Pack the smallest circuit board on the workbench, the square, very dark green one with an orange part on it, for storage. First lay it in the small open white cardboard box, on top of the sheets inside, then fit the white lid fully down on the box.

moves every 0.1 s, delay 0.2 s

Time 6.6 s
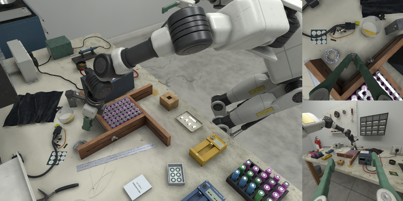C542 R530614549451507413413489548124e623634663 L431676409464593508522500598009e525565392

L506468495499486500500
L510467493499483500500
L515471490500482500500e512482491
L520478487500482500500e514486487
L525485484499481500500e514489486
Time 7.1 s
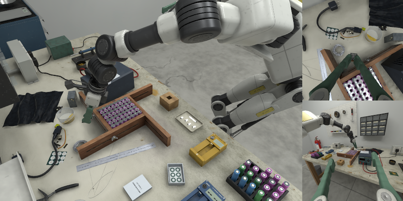C542 R530614549451507413413489548124e623634663 L435662406462592499498501600009e528556390

L530492482499481500500e516490484
L534498481500482500500e517493482
L536501479500482500500e516497482
L537501479499482499500e515499483
L537502479499482499500e515499484
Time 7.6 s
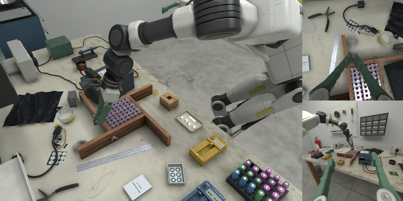C542 R530614549451507413413489548124e623635663 L453657395464592485461500592009e539550379

L537502479500482500500
L537502479500482500500
L537501479499482499500
L537501479499481499500
L537502479500481499500
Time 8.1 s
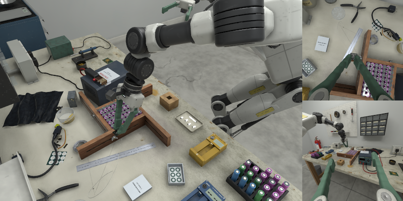C542 R530614549451507413413489548124e623635663 L473657383471592473432500574009e548550369

L538502479500482500500
L538502479499482500500
L538503480499482499500e512492495
L537504481500481499500e510484501
L535506483500481500500e508484503
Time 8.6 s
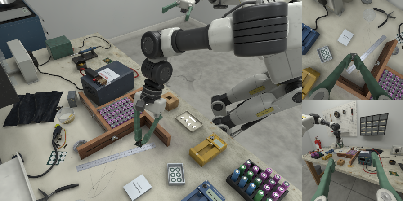C542 R530614549451507413413489548124e623635663 L492658373480592465413500549009e555551363

L536510483499482500500e506492500
L535514485499482499500e504500497
L532517487500483499500e501499500
L527517491500485499500e499499501
L521514494500488500500
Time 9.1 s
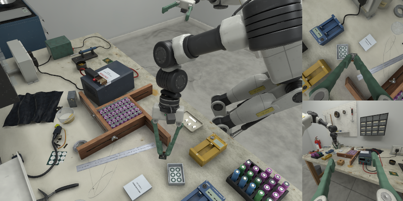C542 R530614549451507413413489548124e623634663 L511664364493591460401500517009e560547362

L514510496500492500500
L508507497500496500500
L504504499500498500500
L502501500
hold
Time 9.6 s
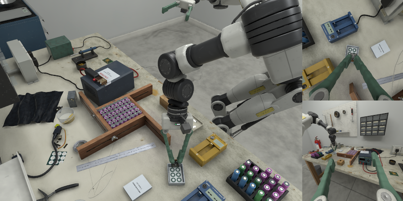C542 R530614549451507413413489548124e623635663 L520670361500591460400500500009e561548361

hold
hold
L500507495
L501515490
L501519490
L501519492
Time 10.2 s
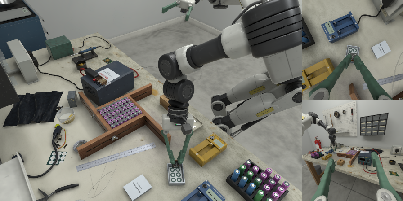C542 R530614549451507413413489548124e623635663 L520671360500591459400500500009e561549360

L501516496
L500513499
L500510500
L500508500500500500505
L500505500
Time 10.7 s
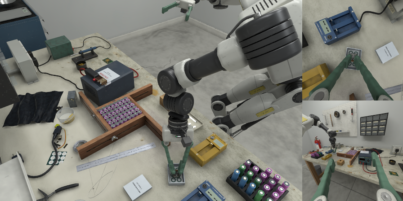C542 R530614549451507413413489548124e623635663 L520680357500591459400500500009e559555359

hold
hold
hold
hold
L500492500
L499483500499501500500
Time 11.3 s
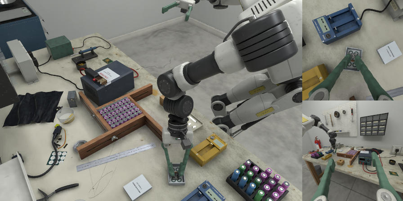C542 R530614549451507413413489548124e623635663 L520682357500591459400500500014e558556359

L495476499498504501500
L490475496497508501500
L484482494495512502500
L481490493494515503540
L479495492493516503540
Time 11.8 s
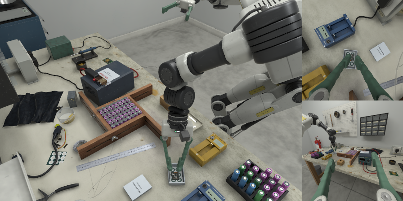C542 R530614549451507413413489548124e623635663 L517672356495590457400498508014e562551359

L479496492493516503540
L479498493493517504540
L479500493493517504540
L479502493494517504530
L478503493494517504500
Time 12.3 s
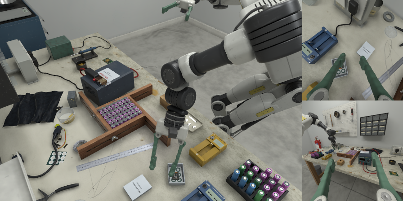C542 R530614549451507413413489548124e623635663 L505670351473582450409496542064e563551358

L479504493493517504500
L480505494493517504500
L480506494494516504500
L481506494494516504500
L484505495495514503500
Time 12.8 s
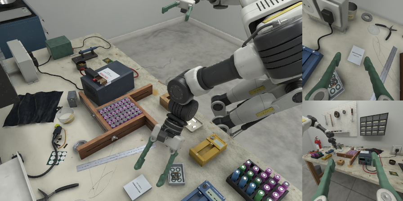C542 R530614549451507413413489548124e623635663 L494672348454575452425497566080e568557353

L487504497496511503500
L491503498497508502500
L495502499498505501500
L497501500
L499501500500501501500
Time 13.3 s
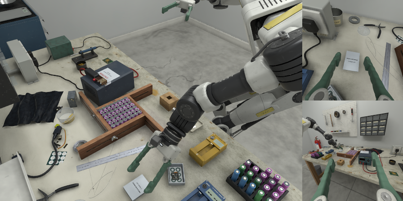C542 R530614549451507413413489548124e623635663 L487674346442569456440500580080e573561350

hold
hold
hold
L498505498e497504500
L496511496
L496515496
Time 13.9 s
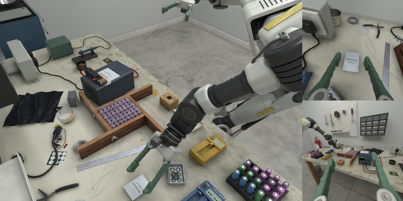C542 R530614549451507413413489548124e623635663 L487675346441568457441500581080e574561349

L497515497
L499513499
L499509500
hold
L500501500
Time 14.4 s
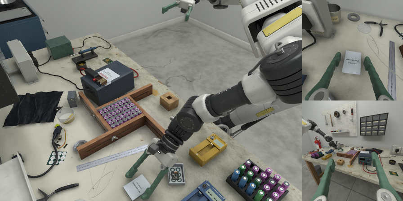C542 R530614549451507413413489548124e623634663 L485682344441568457441500581080e574570348

hold
L500500500500500500477
hold
hold
hold
hold
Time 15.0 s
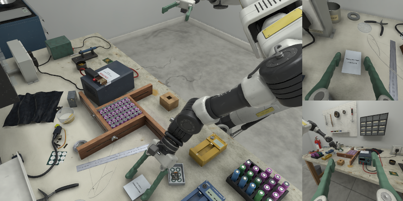C542 R530614549451507413413489548124e623634663 L485683344441568457441500581080e574570348

hold
hold
hold
L500492500
L501483501500499500500
L507477503501495500500
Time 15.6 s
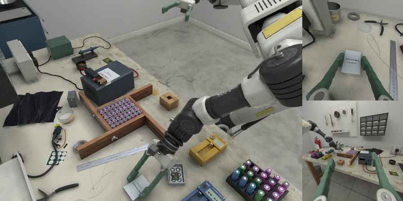C542 R530614549451507413413489548124e623634663 L485682344441568457441500581059e574570348

L515477504501489500500e497483505
L521482505501485500500e492492505
L524490506502483500500
L525493506502482501500e480503508
L525493506501481501500e468496516
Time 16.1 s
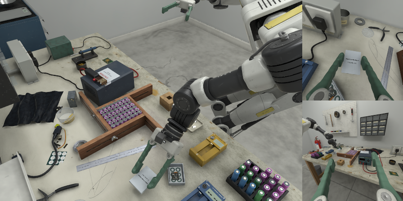C542 R530614549451507413413489548124e623634663 L492672346448569449429498570059e573562350

L525494506501481501500e459486525
L525496507501481500500e453476535
L526499508502480500500e451473543
L526501508502480500500e455476545
L525504507502480500500e464486538
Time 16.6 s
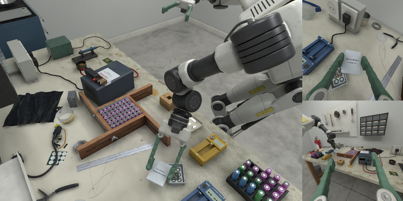C542 R530614549451507413413489548124e623635663 L506669350466570437410494542058e557557359

L525507507502481500500
L522509506502483500500
L518510505502486500500
L512508504501490500500
L507505503501494500500
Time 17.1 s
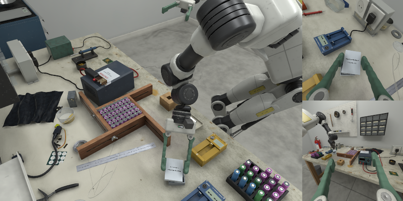C542 R530614549451507413413489548124e623634663 L519672354489572432401491507058e540552376

L503503502501496500500
L502501500
hold
L501500500
hold
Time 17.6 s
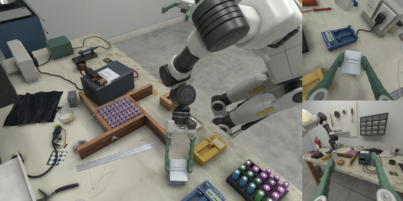C542 R530614549451507413413489548124e623634663 L521674354493573432400491500058e539554377

hold
L499505500
L499509500
L499509500
L499506500
L499503501
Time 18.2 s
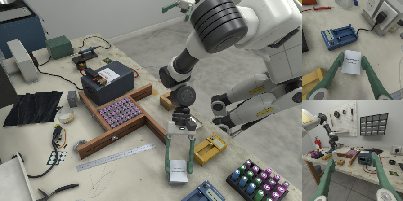C542 R530614549451507413413489548124e623634663 L521676354494573432400491500058e538555377

L498501502
L497500503
L497500503
L498501502499500498500
L499502501497500497500
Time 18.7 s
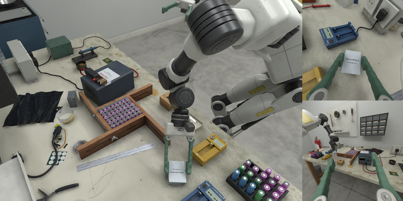C542 R530614549451507413413489548124e623634663 L520677355493573432400491500058e536556379

L499503501496500496500
L499504501496500495500
L500505500497500496500
L500506500498500497500
L500506500
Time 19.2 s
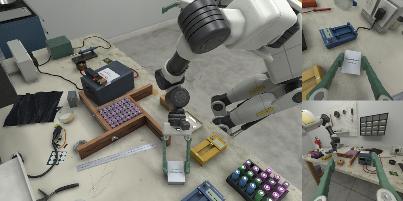C542 R530614549451507413413489548124e623634663 L520679356498569428400497501059e530559385

L500506500
hold
hold
hold
L500502500
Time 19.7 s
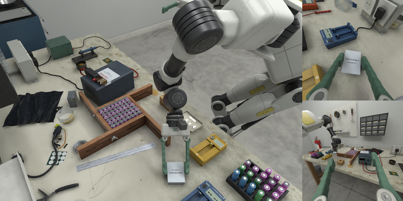C542 R531614549451507413413489548124e623634663 L520680356500567426400500501059e528561388

L500499500
L500497500
L500495500
L500495500
hold
hold
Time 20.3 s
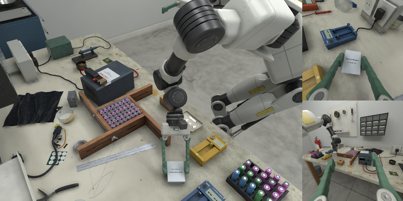C542 R530614549451507413413489548124e623634663 L520678356499568427400500501059e529560387

hold
L500503500
L500505500
L500505500
L500503500500500500519
L500502500
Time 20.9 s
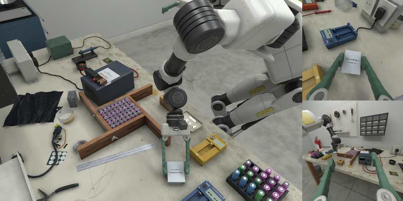C542 R530614549451507413413489548124e623634663 L520680356500568427400500501059e529560387

hold
hold
L500498500
L500491501
L500482502
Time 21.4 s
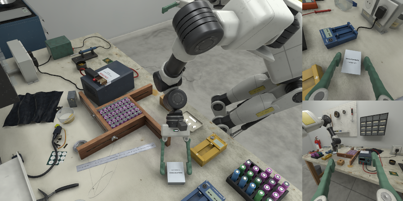C542 R530614549451507413413489548124e623634663 L520680356500568427400500501078e528561387

L500471509
L500463516
L500463517e507469510
L500469514e504468518
L500479510e502476517
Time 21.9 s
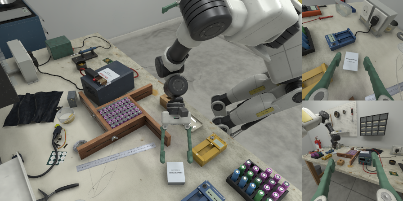C542 R530614549451507413413489548124e623634663 L519666361499568427400500501078e532552387

L500487506e502486509
L500494502
L500498500
hold
hold
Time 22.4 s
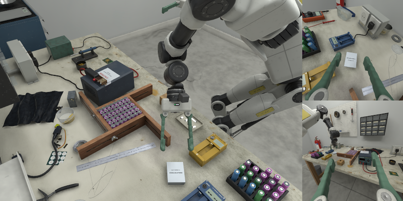C542 R530614549451507413413489548124e623635663 L520658364499568427400500501078e534541393

hold
L500500500
hold
hold
hold
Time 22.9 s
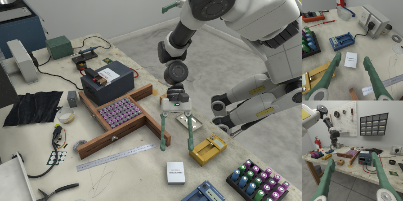C542 R530614549451507413413489548124e623635663 L520658364500568427400500501078e533541393

hold
hold
hold
hold
hold
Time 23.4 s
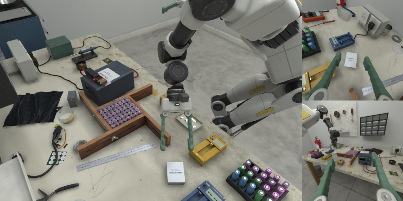C542 R530614549451507413413489548124e623635663 L520658364500568427400500501078e533541393

done
